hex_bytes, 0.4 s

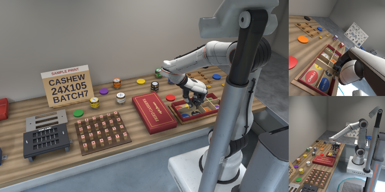R 261 827 1011, 8 100 -3, 93 -7 35, 0, tips 22 57 176, 33 75 178, 9 75 177, -14 61 80, -31 59 72. Camera 914, 0 61 79, 100 -1 0

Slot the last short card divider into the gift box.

8078068707FC8017C8FFF800800800800800800800800800800800800800800800
